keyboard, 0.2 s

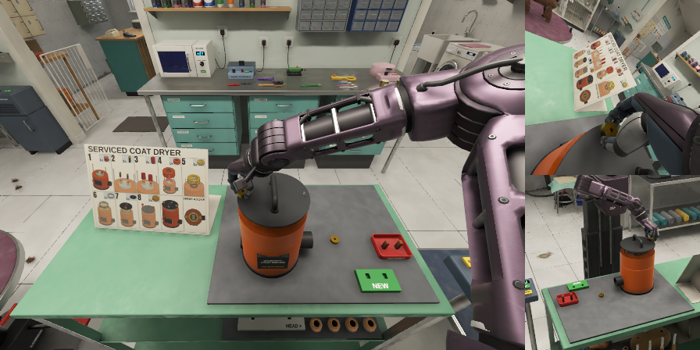R -49 370 355, 1 100 -1, -68 1 74, 19, tips 12 23 104, 20 54 105, 5 56 105, -8 35 48, -18 34 43. Base. Camera 652, 0 66 75, 100 0 0

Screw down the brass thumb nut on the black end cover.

> e21 x15 thumb 0 -1 1 middle 0 0 1 ring 0 1 -1
